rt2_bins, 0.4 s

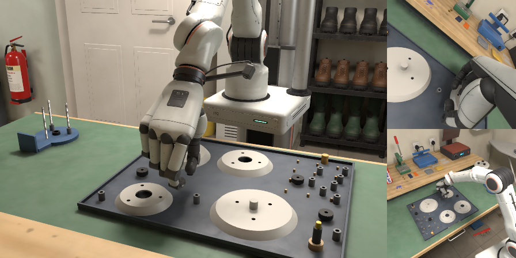R 748 157 873, -1 -2 -100, 99 16 -2, 15, tips 24 41 154, 25 92 157, 9 61 105, -14 57 94, -31 56 85. Base. Camera 1359 528 1263, -81 -46 -36, -50 87 0

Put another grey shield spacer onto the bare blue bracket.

0 132 143 125 129 128 145 227 128 128 128 128 128 128 128 128 128 128 128 128 128 128 128 128 128 128
